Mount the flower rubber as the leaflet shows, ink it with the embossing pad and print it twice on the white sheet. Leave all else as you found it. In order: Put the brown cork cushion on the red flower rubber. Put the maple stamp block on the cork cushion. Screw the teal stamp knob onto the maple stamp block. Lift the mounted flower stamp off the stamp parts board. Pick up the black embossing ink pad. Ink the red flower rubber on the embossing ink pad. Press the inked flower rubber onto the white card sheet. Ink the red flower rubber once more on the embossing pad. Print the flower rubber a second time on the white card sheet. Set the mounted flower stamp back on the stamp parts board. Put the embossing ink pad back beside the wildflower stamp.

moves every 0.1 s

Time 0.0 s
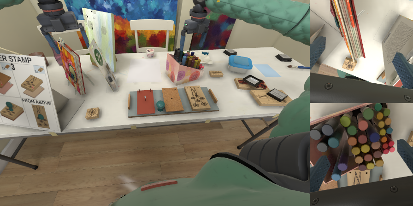C549 R551576415500600500594500535110e657540348 L414563380500600500594500535110e332524285

R500498499 L499499499
R500497499 L500498499
R499495499e496497504 L500495499e502499505
R499491498e496493504 L500491498e502495504
R499487498e496489504 L499487498e502491504
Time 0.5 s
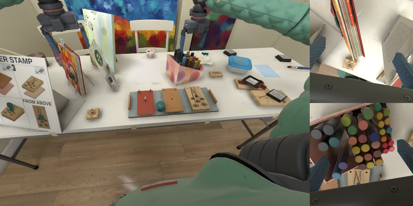C549 R551576415500600500594500535110e657539347 L414563380500600500594500535110e332524285

R500484498e496486504 L499484498e502489504
R500481499e496483504 L500480499e502485505
R500477499e496480504 L500478499e502482505
R499474499e496478505 L500475499e502480505
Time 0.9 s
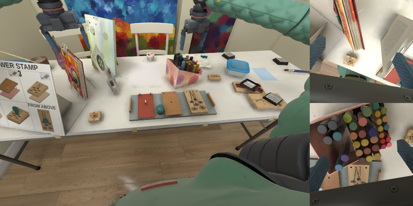C549 R551576415500600500594500535110e657539347 L414563380500600500594500535110e333524285

R499472499e495477505 L499472498e503479505
R499473499e496478505 L499473498e503480505
R500475498e496479504 L500476499e503480505
R500478498e496479504 L500479499e502482505
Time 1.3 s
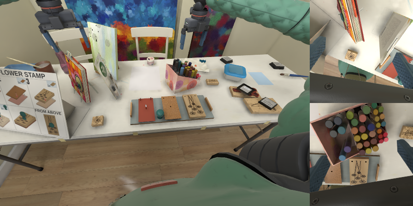C549 R551574415500600500594500535110e657539348 L414561380500600500594500535110e333523285

R500477499e496479504 L500477499e502481505
R499476499e496478505 L499477498e502481504
R499475499e495478505 L499476498e502480504
R499477498e496479505 L499478498e502481505
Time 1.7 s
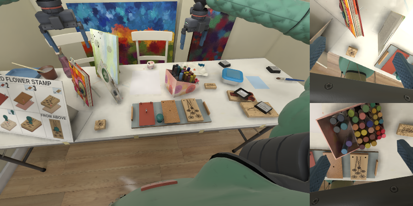C549 R551574415500600500594500535110e657539347 L414561380500600500594500535110e333523284

R500477498e496478504 L500477499e503481505
R500479499e496481504 L500480499e503484505
R499481499e496484505 L500481499e502486505
R499478499e495481505 L499479499e502483505
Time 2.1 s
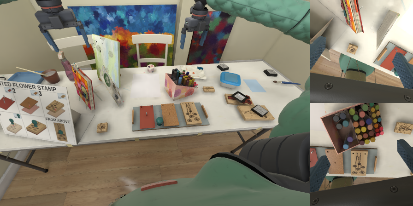C549 R551574415500600500594500535110e657539347 L415561380500600500594500535110e333523285

R499477498e496480505 L499478498e502482505
R500477498e496479505 L499478498e502482505
R500476498e496477505 L500476498e502480505
R499475499e495476505 L500475498e503479505
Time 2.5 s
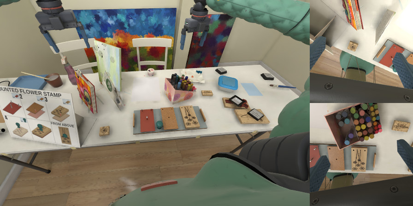C549 R552575415500600500594500535110e657539347 L415562380500600500594500535110e333524284

R499478499e495479505 L499478498e503482505
R499479498e495482505 L499479499e503484505
R500480498e496484505 L499481499e503486506
R499479499e496482505 L500480499e503484506
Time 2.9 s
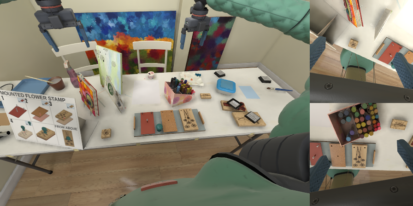C549 R551574415500600500594500535110e657539347 L414561380500600500594500535110e333523284

R499479499e495480505 L500480498e502483505
R499479498e495480505 L499479498e502483505
R500477498e496479505 L499477498e502482505
R500476498e496478505 L499476498e503480506
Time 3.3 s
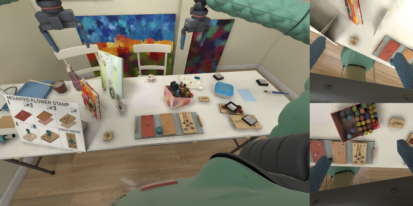C549 R551575414500600500594500535110e657539347 L414561379500600500594500535110e332524284

R499475498e495477505 L500475498e503479506
R499476498e495477505 L500477498e503480506
R499475499e495477505 L499477499e503480506
R499475499e495477505 L499476499e503480505
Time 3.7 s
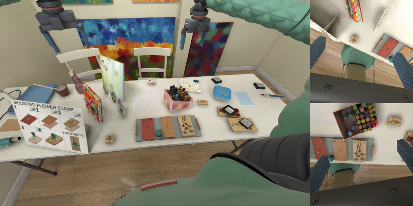C549 R551575414500600500594500535110e657539347 L415562379500600500594500535110e332524284

R499477498e495480506 L499477498e503483506
R500477498e495480505 L500477498e503482506
R500477498e495479505 L499478498e503481506
R499478498e495479505 L499478498e503482506
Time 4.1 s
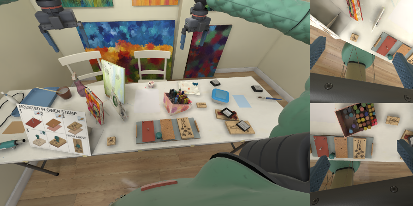C549 R552574414500600500594500535110e657539347 L415561379500600500594500535110e333523284

R499478498e495480506 L499478498e503482506
R499479499e495479506 L500479499e503482506
R499482499e495480505 L500483498e503484506
R499484498e495483505 L499486498e502487506
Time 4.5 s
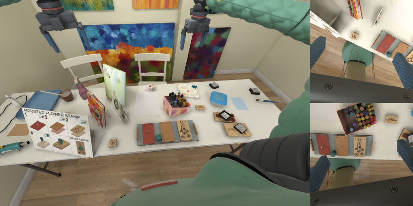C549 R551575414500600500594500535110e657539347 L415562379500600500594500535110e332524284

R500489498e495489505 L499489498e502492506
R500493498 L499493499e503497506
hold
hold
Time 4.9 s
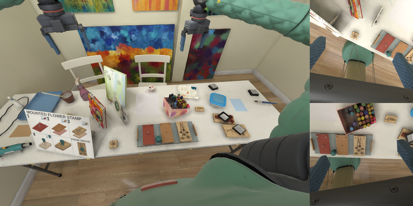C549 R552576414500600500594500535110e657540346 L415563379500600500594500535110e332524284

hold
hold
hold
B500497499
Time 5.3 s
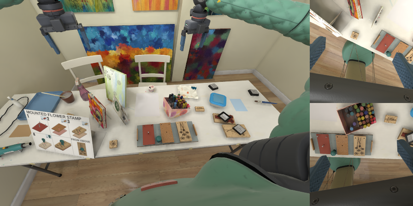C549 R552576414500600500594500535110e657540346 L415563379500600500594500535110e332524284

B501492496
B502485493
B502477489
R503500501 B502470486
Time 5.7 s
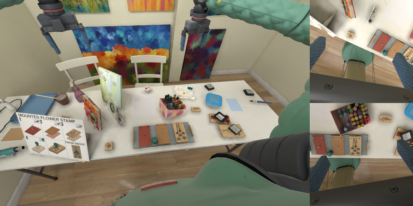C549 R552576415500600500594500535110e657540347 L415563380500600500594500535110e333524283

B503465483
B504459480
B504454478
B504450476
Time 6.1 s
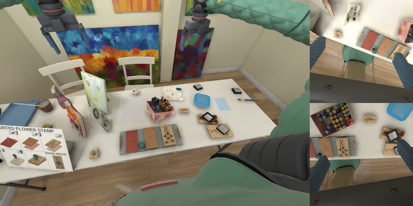C549 R552576414500600500594500535110e655540346 L415563379500600500594500535110e330524282

L501498498 B504448475
B504445473
B504445474
B504445474
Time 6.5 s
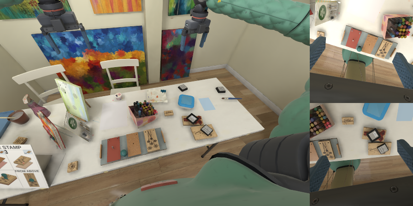C549 R552576414500600500594500535110e654540346 L415563379500600500594500535110e329524281

B504448475
B504450475
B504452477
B503457480
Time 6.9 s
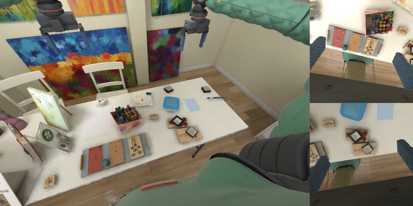C549 R551576414500600500594500535110e654540346 L414563379500600500594500535110e329524281

B503463482
B503469484
B502475487
B501483492
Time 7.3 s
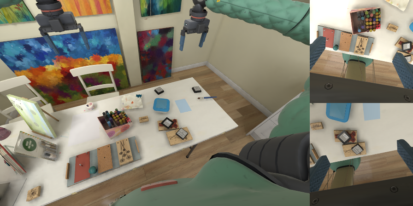C549 R550576414500600500594500535110e654539346 L414563379500600500594500535110e329524281

B501489495
hold
hold
hold
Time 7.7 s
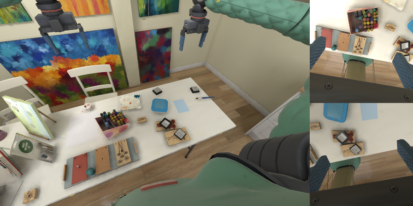C549 R551576414500600500594500535110e657539347 L414563379500600500594500535110e332524283

hold
hold
L502507494
L500518488
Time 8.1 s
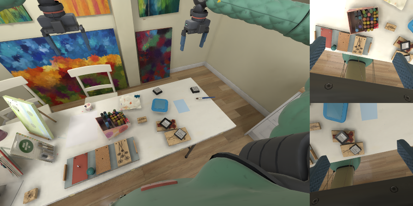C549 R552576414500600500594500535110e657540346 L415565378500600500594500535110e332525283

L498531480
L497540475
L498545472e490521490
L499547472
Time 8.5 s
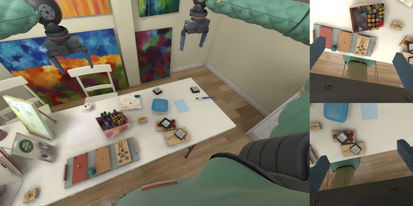C549 R551576414500600500594500535110e657540347 L414583368500600500594500535110e327532278

L501546473
L501547473
L501546472e492524490
L500546472e493523490
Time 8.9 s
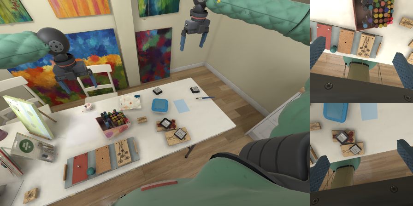C549 R552577414500600500594500535110e657540346 L415603357500600500594500535110e323542272

L499546472e493522489
L499547472e495524491
L499546472e495525491
L500546472e494524489
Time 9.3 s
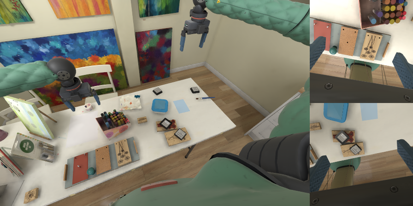C549 R552577415500600500594500535110e657540347 L415624346500600500594500535110e319552266

Re494502506 L500548472e496524491
L500547472e498525492
L499546473e498525491
R499498498 L500547472e498523491
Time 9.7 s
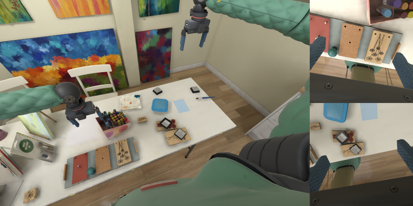C549 R552576415500600500594500535110e657539347 L415643336500600500594500535110e317560261

L500548472
L500547472
L500547472
L499546472e500523491
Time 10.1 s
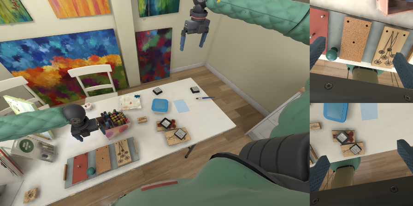C549 R552576415500600500594500535110e657539347 L415664325500600500594500535110e317571256

L499547473e501521493
L500547473
L500545477
L500544480
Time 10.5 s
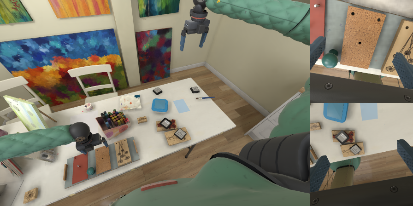C549 R552576415500600500594500535110e657539347 L415684315500600500594500535110e317580252

L499533489e504516502
L500524495e504511505
L499511499e504507505
L500503499e502502504
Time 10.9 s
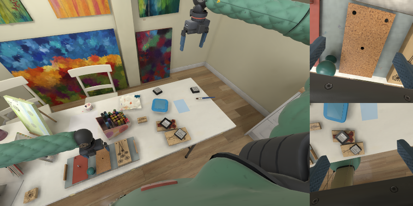C549 R552576415500600500594500535110e657539347 L415693313500600500594500535110e318586251

hold
hold
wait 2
L500499498
L500498498
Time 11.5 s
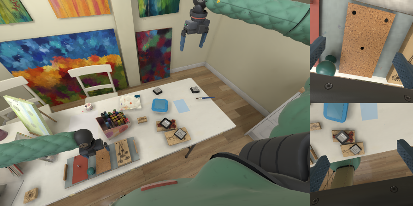C549 R552576415500600500594500535110e657540347 L415693313500600500594500535110e318586252

hold
hold
hold
L503508499
